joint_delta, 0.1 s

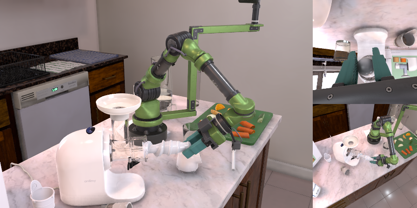R joints -15 39 11 89 -79 114 97, 391 18 1189, -24 -74 -63, 97 -18 -15, 30. Camera 1211 -335 1674, -90 28 -35, 30 95 -1

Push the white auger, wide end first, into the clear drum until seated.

R520483495529504473507470
